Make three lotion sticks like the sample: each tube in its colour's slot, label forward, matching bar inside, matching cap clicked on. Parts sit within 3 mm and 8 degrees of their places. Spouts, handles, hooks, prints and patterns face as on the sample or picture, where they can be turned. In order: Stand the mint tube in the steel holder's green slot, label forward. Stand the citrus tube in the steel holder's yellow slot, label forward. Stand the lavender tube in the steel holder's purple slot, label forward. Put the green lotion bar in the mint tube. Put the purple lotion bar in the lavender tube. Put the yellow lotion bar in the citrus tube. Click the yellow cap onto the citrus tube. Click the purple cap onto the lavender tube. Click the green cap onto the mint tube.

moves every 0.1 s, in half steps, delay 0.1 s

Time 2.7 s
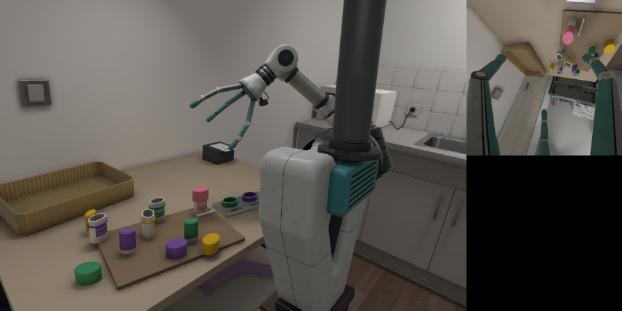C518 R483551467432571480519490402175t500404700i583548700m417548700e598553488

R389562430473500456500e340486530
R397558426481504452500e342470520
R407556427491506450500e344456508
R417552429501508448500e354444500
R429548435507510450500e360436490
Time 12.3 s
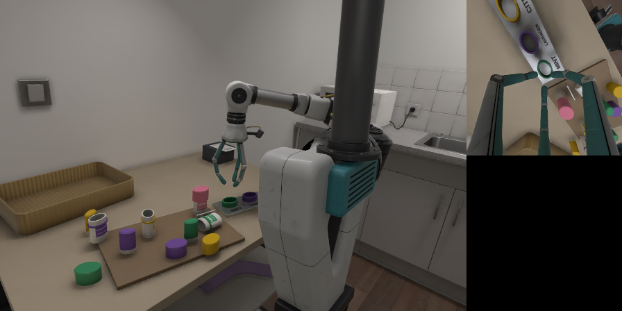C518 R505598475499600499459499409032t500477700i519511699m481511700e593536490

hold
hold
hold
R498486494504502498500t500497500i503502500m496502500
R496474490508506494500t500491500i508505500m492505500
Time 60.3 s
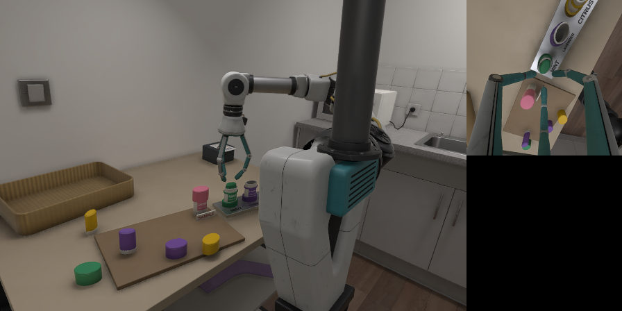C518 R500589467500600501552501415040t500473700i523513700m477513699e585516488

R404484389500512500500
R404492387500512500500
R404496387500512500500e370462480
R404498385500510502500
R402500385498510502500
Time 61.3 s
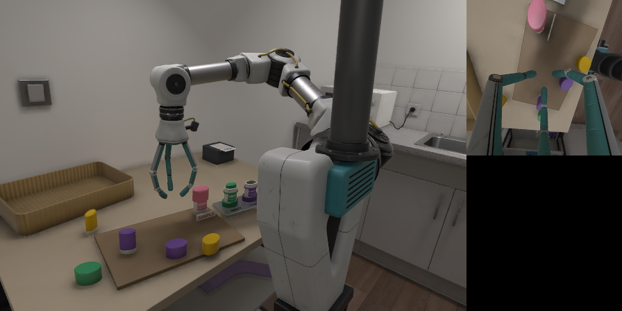C518 R462588424500600501539501408040t500473700i523513700m477513699e532503475

R404518389498512500500e383500426
R411528397498512502500e393514430
R423536409498510502500e407520437
R445540433500510502500
R467536458
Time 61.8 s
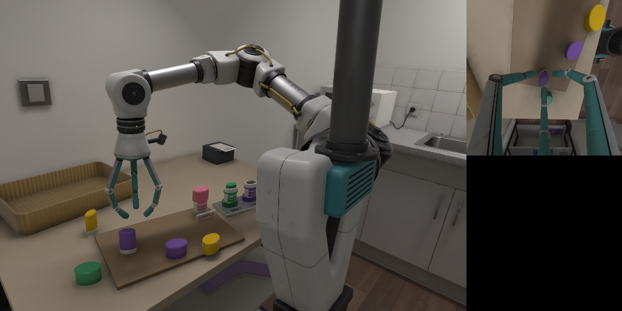C518 R444594404501600501531500405040t500473700i523513700m477513699e511504461

R484524478
R494514490
hold
hold
hold
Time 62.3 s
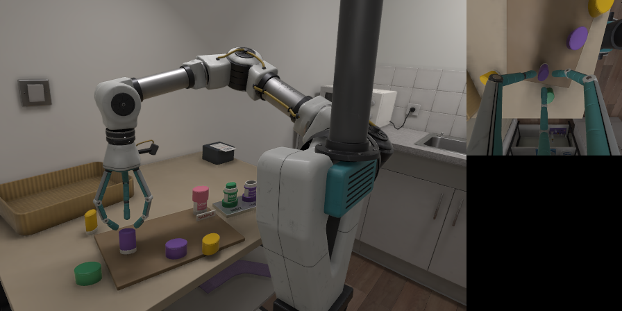C518 R443597403500600501530501405040t500473700i523513700m477513699e508506459

hold
R500508498500502500500
R500518498
R500530498
R500534498t500504500i497499500m503499500
R500530498t500506500i495497500m504498500
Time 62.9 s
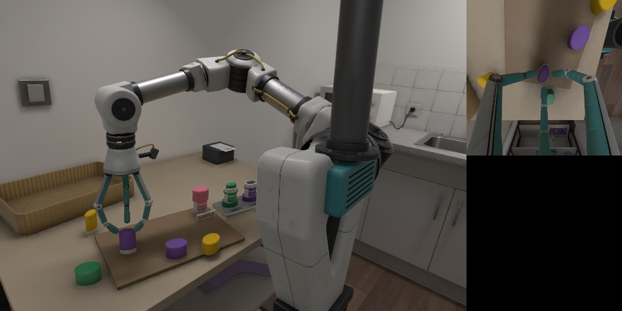C518 R443601403500600500529500404038t500474700i522513700m478512699e508508460

R500522496t500507500m504498500
Rt500502500i499499500m501500500
Rt500506498i494497498m506496498
Rt500510496i488493496m512493496
Rt500512496i485491495m515491495
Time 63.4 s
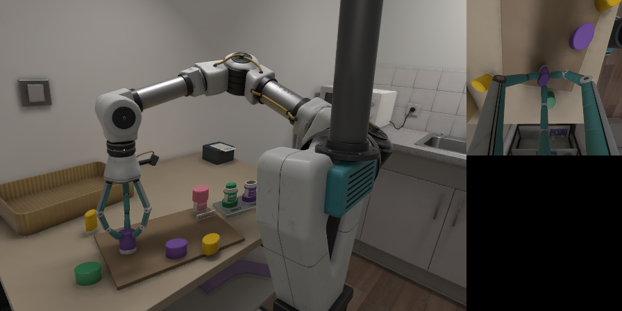C518 R443604403500600500529500404026t500482699i517510699m483510699e507509460

hold
Rm513491496
R502496498m512491496
R500484498500498500500
R502468500500496500500
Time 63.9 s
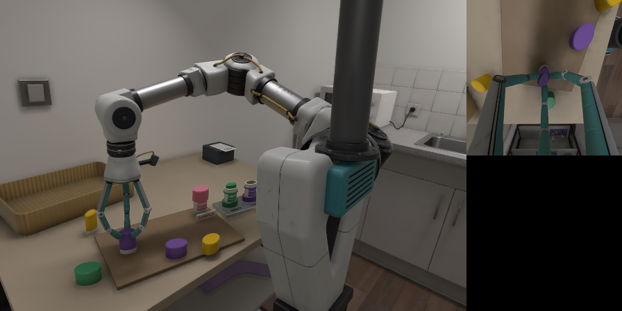C518 R443604403500600500529500404024t500482699i516510699m484510699e507509460

R506436502500494500500
R514408510500494500500
R530386528500492500500
R547380547498492500500
R567392567498490498500
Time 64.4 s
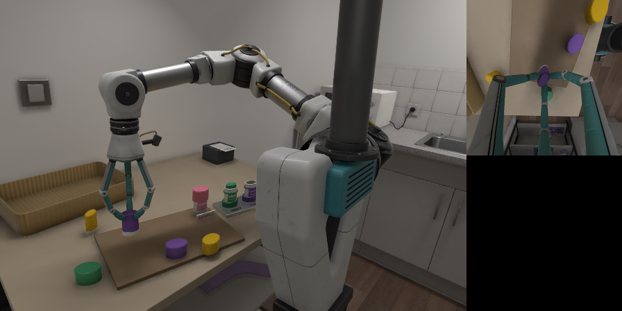C518 R446587407500600500533500406024t500482699i516510699m484510699e515502463

R583408583498490498500
R595430595500490498500
R601448601500490498500e631494568
R604464606500492498500i488491495m512490495e635504564
R606476608500492498500e639514560
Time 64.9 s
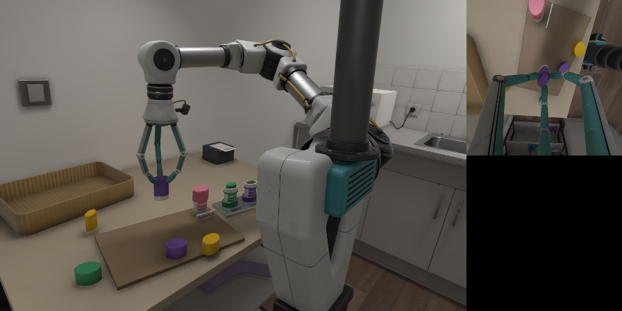C518 R466573427500600499540499408024t500482699i516510699m484510699e538498475

R608484608500492498500
R608490608500490498500
R608494608500490498500
R608498608500490498500
R608500608500492498500e644546524
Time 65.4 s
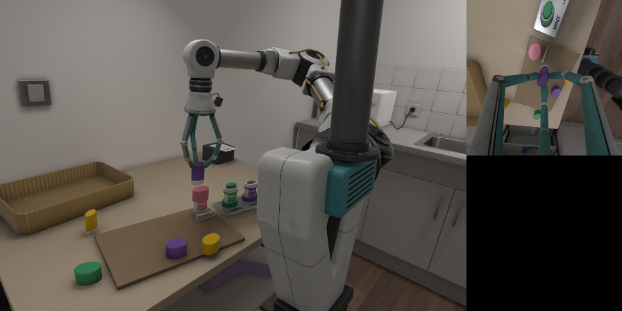C518 R485572447500600498545498411024t500482699i516509699m484510699e565505485

R608500608502492498500
R608502610502492498500
R608506608500490498500i489491496
R608512608500490498500
R606518606500490498500
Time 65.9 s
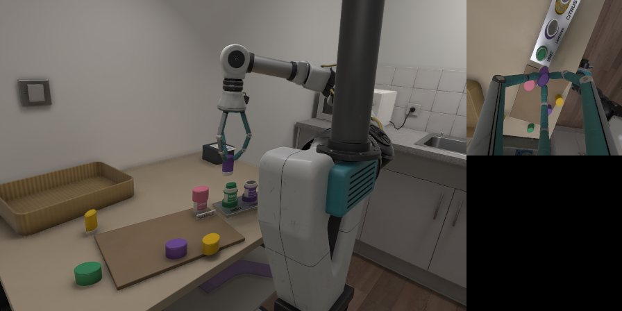C518 R506573469501600498551498414024t500482699i516509699m484510699e592515487

R601528599500492498500e606560484
R589536589500492498500e592554481
R565540563500492498500e570540483
R539538539e546530489
R518526516e522518494
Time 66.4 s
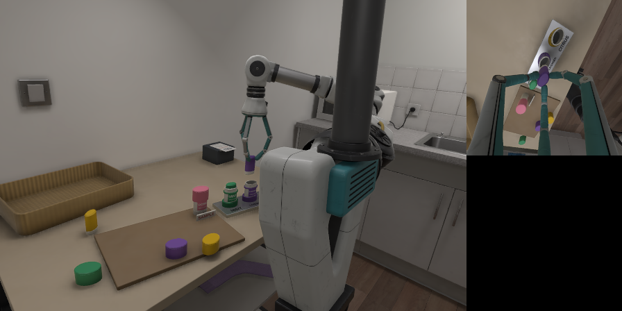C518 R522580486501600497555497417024t500482699i516509699m484510699e608525484

R506512504502498500500
R502502498502498500500i489491496m511489496
hold
hold
R500498498
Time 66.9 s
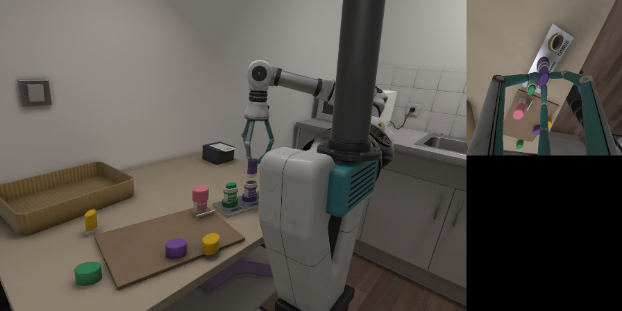C518 R523582487501600498556497417024t500481699i516509699m484509699e609526483

hold
R500506496
R500512496
R500520496
R500524496
R500526496
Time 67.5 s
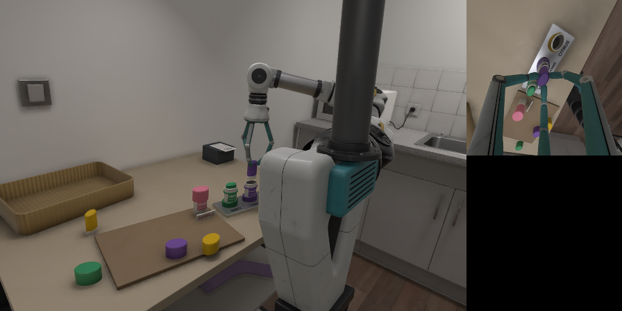C518 R523584487501600498556497417024t500481699i516509699m484509699e609527484

R500524496
R500528496
R500536496
R500546496
R500556498
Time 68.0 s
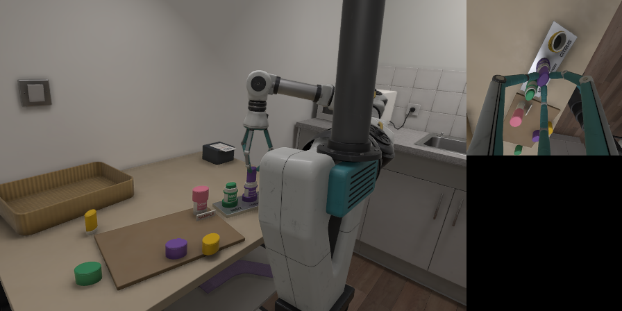C518 R523591486501600498556498417024t500481699i516509699m484509699e610529484

R500554498t500510497i490490496m512490495
R500548498
R500538498
R500532498
hold
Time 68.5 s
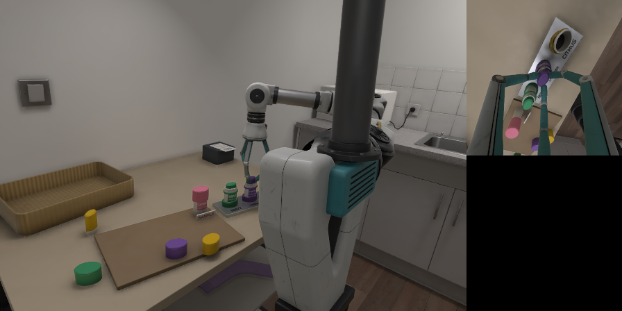C518 R523600486501600498556497417024t500481699i517508699m484509698e611531484

R500512498
hold
hold
R500502498t500508498i492494497m507493497
R500494498t500503499i497498499m503497499
Rt500499500i501500500m499500500
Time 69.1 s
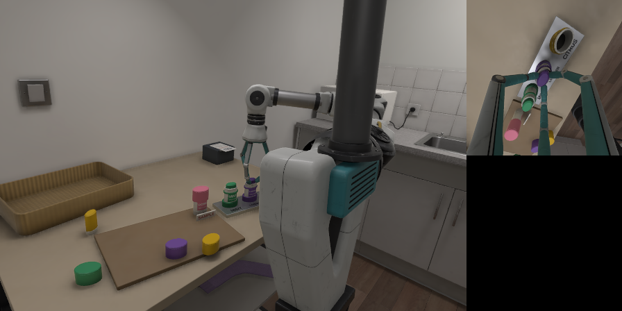C518 R523600486501600498556498417025t500480699i517508698m484509698e611531484

Rt500499500i501500500m499500500
Rt500498500i502501500m499501500
Rt500498500i502501500m498501500
Rt500496500i503502500m497502500
Rt500497500
R500494496i502502500m497501500
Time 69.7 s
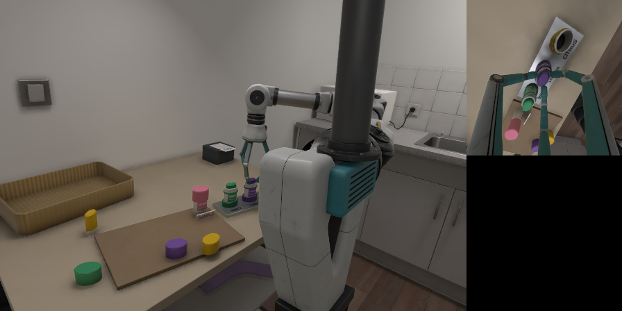C518 R523600486501600498556497417033t500476699i520510699m481511698e611531484

R500484496m498501500
R498470496t500499500i501502501m498501501
R480452488500496500500m499501501
R458440475500492500500e460468511
R427444459500486500500e432454519
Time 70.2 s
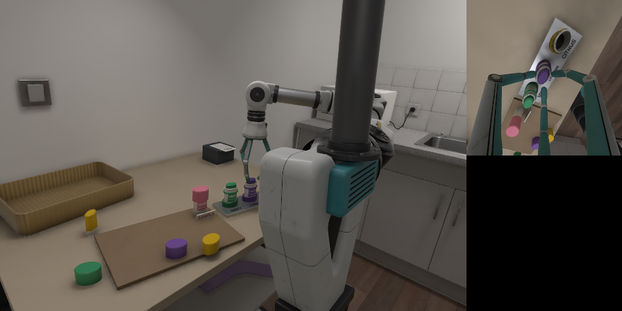C518 R522595486501600498557497418039t500474699i522513699m478513699e608529485

R401456445500480500500e406446523
R383470434500478500500
R373478430500476502500
R369486428500476502500
R369490426500474502500
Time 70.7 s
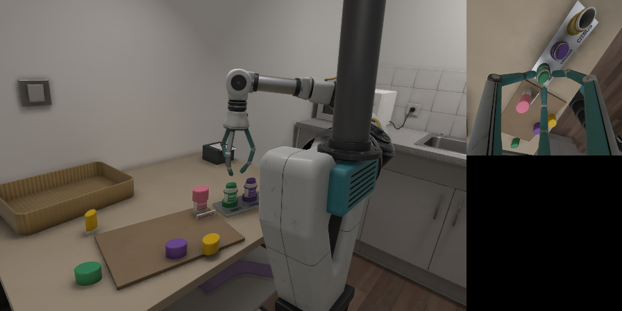C518 R502588475502600498567498426039t500474699i522513700m478513699e585519489

R369494426500476502500e366470500
R369496426500476502500e366472492
R371498426500476502500
R371498428502474502500
R371498428502474502500
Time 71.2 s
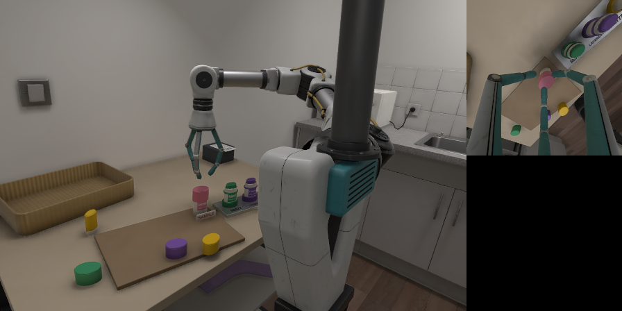C518 R474587461502600499580498440039t500474699i522513700m478513699e557513487

R369498426500474504500
R369498426500476504500
R371498426500476502500e375498450
R371500428502476502500
R371502428502476502500
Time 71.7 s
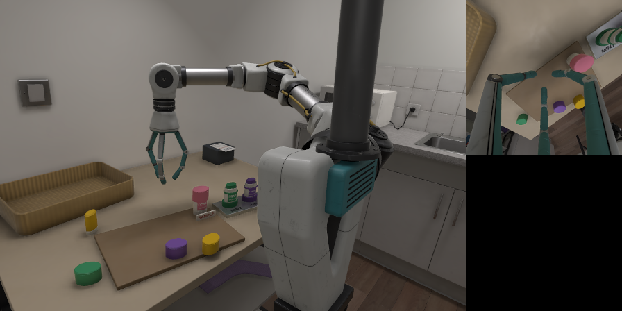C518 R451587448501600499588498453039t500474699i522513700m478513699e530512478

R371506428502476502500
R371512426500476502500
R371518428500474502500
R375526430500474504500
R387540436502474504500
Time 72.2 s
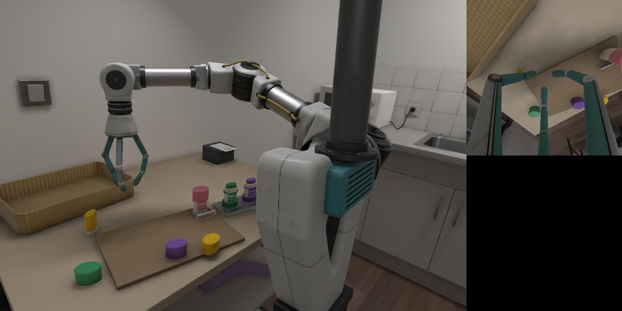C518 R425590435502600499595498468039t500474699i522513700m478513699e506516462

R405550445502476504500
R435552461502478502500
R462544475502482502500
R482528490
R494514494
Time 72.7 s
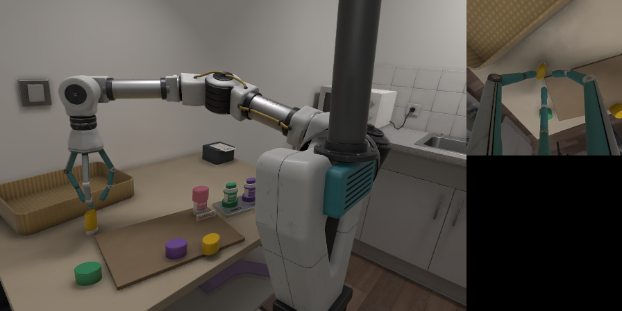C518 R410599427501600500599499483039t500474699i522513700m478513699e495523452

hold
hold
hold
hold
R500508498
R502518498
